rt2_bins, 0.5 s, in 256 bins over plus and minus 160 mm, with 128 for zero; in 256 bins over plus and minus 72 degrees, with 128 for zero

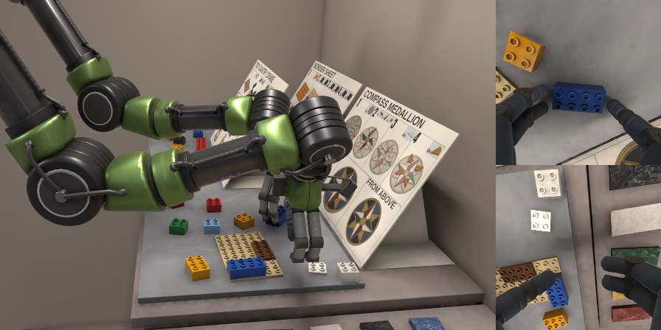R 587 -231 89, 0 0 -100, -4 -100 0, 48, tips 0 -33 129, 12 32 130, -12 32 131. L 622 31 42, 0 0 -100, 63 77 0, 70, tips 0 43 145, 12 -44 147, -12 -44 147. Base. Camera 376 -915 495, 17 92 -34, 99 -17 3

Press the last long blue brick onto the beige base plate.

0 128 128 128 128 128 128 158 128 128 128 128 128 128 128 128 128 128 127 126 128 128 128 166 128 111 125 128 141 126 128 141 126 128 128 128
